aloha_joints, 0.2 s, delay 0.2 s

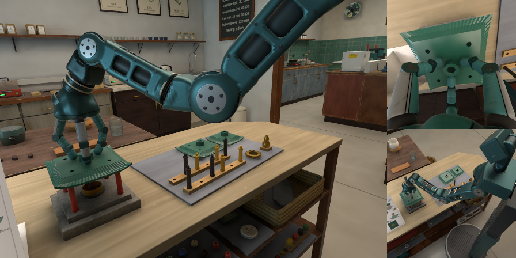R joints -6 34 83 10 -78 166, 613 72 147, 0 0 -100, -93 -37 0, 43, tips 0 -30 152, 26 15 153, -26 15 153. Torso joints 758. Base. Camera 164 429 360, 40 -87 -30, -91 -40 -4
[-0.099, 0.593, 1.451, 0.181, -1.366, 2.889, 0.29, 0.000, -0.030, 0.152, 0.026, 0.015, 0.153, -0.026, 0.015, 0.153, 0.758, 0.000, 0.000, 0.000]

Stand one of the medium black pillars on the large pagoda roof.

[-0.079, 0.589, 1.599, 0.190, -1.509, 2.898, 0.00, 0.000, -0.010, 0.144, -0.001, 0.000, 0.139, 0.001, 0.000, 0.139, 0.758, 0.000, 0.000, 0.000]
